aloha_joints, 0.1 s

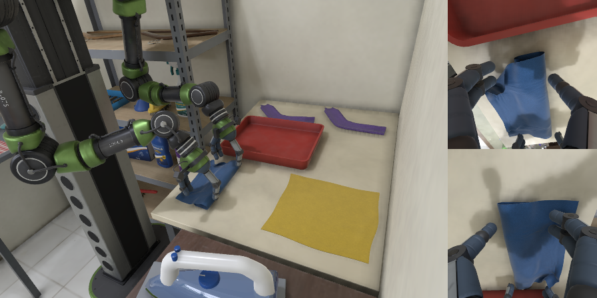R joints -41 -11 113 -26 -70 -139, 387 -20 15, 1 0 -100, -100 -3 -1, 76, tips 0 -47 145, 12 46 147, -12 46 147. L joints -8 -23 122 7 -58 169, 382 167 16, 2 -1 -100, 96 -29 2, 76, tips 0 47 145, 12 -47 147, -12 -46 146. Torso joints 660. Base. Camera 828 -572 592, -45 72 -53, 88 47 -11
[-0.138, -0.402, 2.129, 0.125, -1.019, 2.958, 0.60, 0.000, 0.047, 0.145, 0.012, -0.047, 0.147, -0.012, -0.046, 0.146, -0.709, -0.200, 1.968, -0.456, -1.214, -2.420, 0.60, 0.000, -0.047, 0.145, 0.012, 0.046, 0.147, -0.012, 0.046, 0.147, 0.660, 0.000, 0.000, 0.000]

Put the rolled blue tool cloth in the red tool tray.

[-0.126, -0.406, 2.081, 0.132, -0.969, 2.946, 0.60, 0.000, 0.046, 0.145, 0.012, -0.046, 0.147, -0.012, -0.046, 0.146, -0.715, -0.203, 1.920, -0.469, -1.169, -2.388, 0.60, 0.000, -0.046, 0.146, 0.012, 0.046, 0.147, -0.012, 0.046, 0.147, 0.660, 0.000, 0.000, 0.000]
